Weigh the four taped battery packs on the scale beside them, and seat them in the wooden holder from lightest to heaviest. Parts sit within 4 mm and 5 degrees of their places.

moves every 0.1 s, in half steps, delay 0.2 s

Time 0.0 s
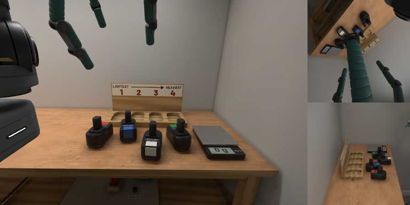C517 R476497327503574567400503502128e429429313

hold
B500500502
B501500507
B503500513
B505500520
B506500528
B507500535
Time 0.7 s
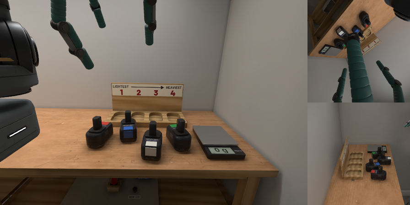C517 R475497329502574567400503499128e428429314

B509499540
B511499546
B512499552
B513498558
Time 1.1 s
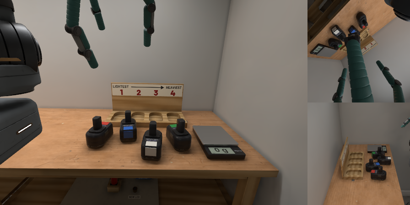C517 R472497339493574567401503486128e428429318

B515497563
B517496567
B518495572
B518494575
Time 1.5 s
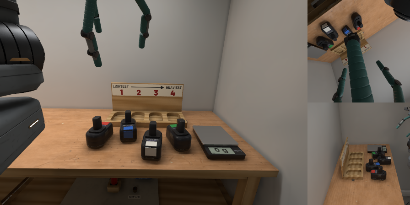C517 R468497350483574565404503471128e427429323

B519492578
B520490580
B521489583
B521487585
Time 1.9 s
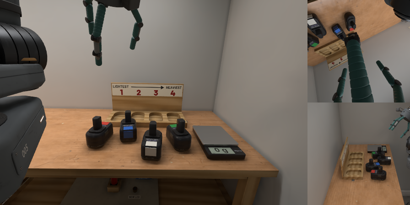C517 R459497363468574559414503450128e426429327

B520485586
B519485586
B517484586
B516482585
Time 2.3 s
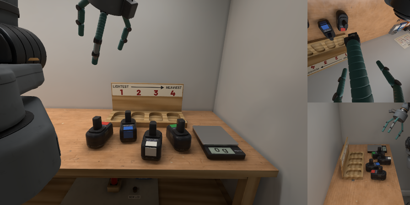C517 R448497372455574549429503430128e424429329

B515482583
B513482581
B511482580
B510482578
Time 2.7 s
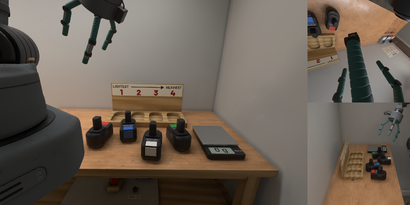C517 R433497376443574535451503413128e422429327

B508482574
B507483569
B506485565
B504486560
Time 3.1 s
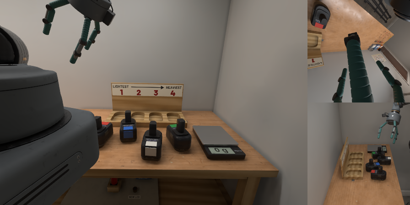C517 R421497373437574523470503405128e421429324

B502488555
B502489549
B502491543
B501492537
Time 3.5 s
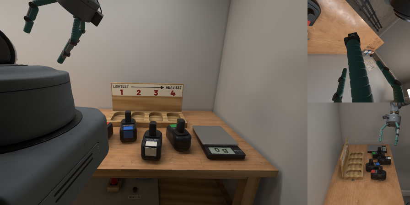C517 R412497369434574511487503401128e420429320

B500494531
B500495525
B500496518
B500498510
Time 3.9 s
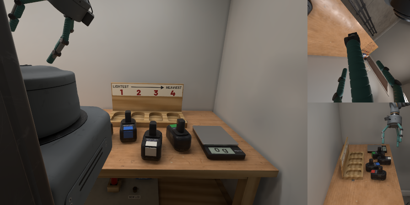C517 R405497364433574504498503400128e419429317

hold
hold
hold
hold
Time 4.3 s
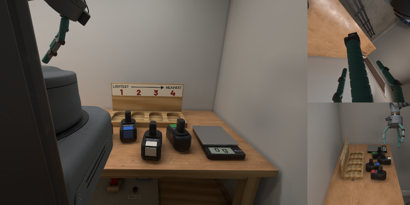C517 R404497363433574503500503400128e419429316

R503502501500498500460
R511516506502488495460
R523530512503474488460
R533544516506460482460
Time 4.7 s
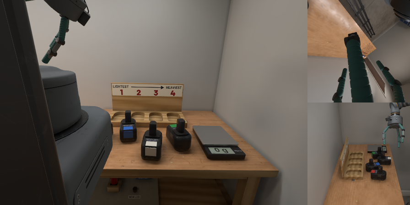C517 R405497363433574502501504400126e420429318

R538550517507452480460
R535552516511448480460
R532548514513446479465
R531544511516446480500
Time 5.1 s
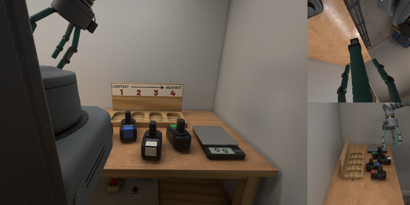C517 R412507367445582486533505406094e425431329

R530542513518448481500
R530540513520448485500
R528538514520446487500
R528538514521446489500
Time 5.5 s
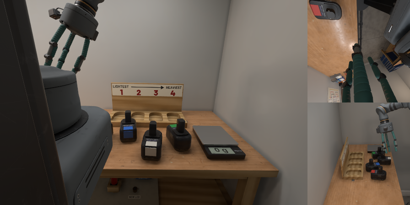C517 R418516370464591478568509427063e424433334

R527538512522448491500
R525536513523448492500
R526536515525448493500
R526536515524448496500
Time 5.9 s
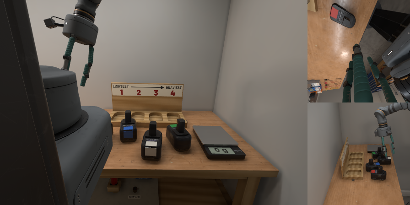C517 R424525373479596481591512461063e423433334

R526536515523446499500
R524536516525446502500
R524538516524446505500e512510493
R526538515522446506500
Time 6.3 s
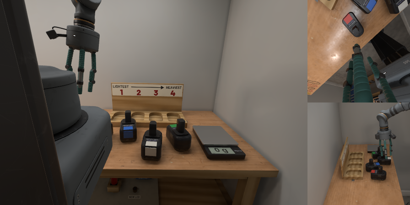C517 R430534376486599493599515508063e423433332

R526540515523446508500
R528542519522448510500
R528546521521446513500
R530548520517448514500
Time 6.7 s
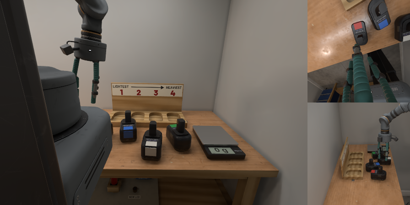C517 R435541379482598502589516543063e429436335

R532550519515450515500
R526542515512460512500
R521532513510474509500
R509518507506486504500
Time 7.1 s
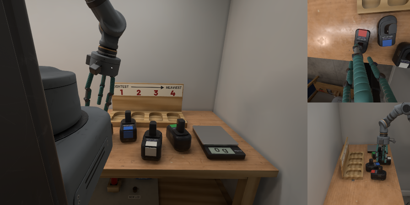C517 R442552384468595504562518576063e440443345

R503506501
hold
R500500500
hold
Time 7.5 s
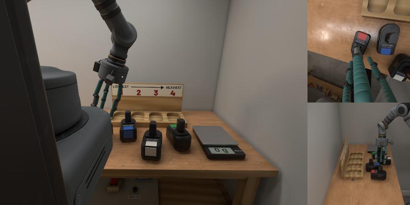C517 R443555385466594504557517580063e443445347

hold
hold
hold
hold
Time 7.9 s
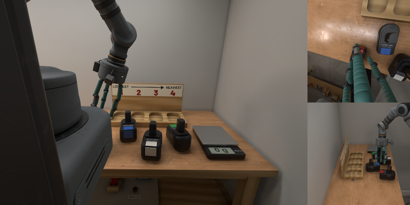C517 R443555385466594504557517580063e443445347

R501494478
R501490452
R503492427
R504498418
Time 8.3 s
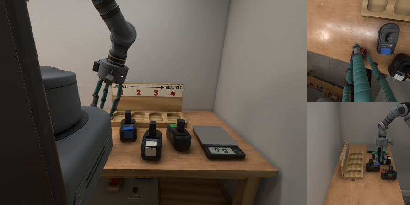C517 R443554382466594504557517580063e442443343

R501504432498498501500
R500508454
R501508478
hold
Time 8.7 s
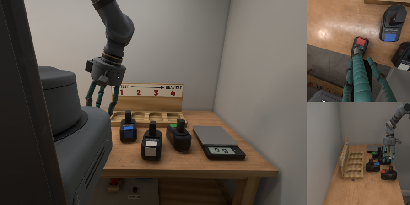C517 R444554367466594505557516581063e442440335

R499500498
hold
R500500500
hold
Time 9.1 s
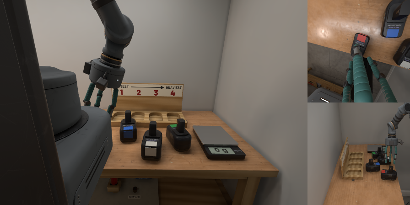C517 R444555365466594504557517581063e442440335

hold
R495514493e506498508
R490528487e513502514
R487540486
R486544487
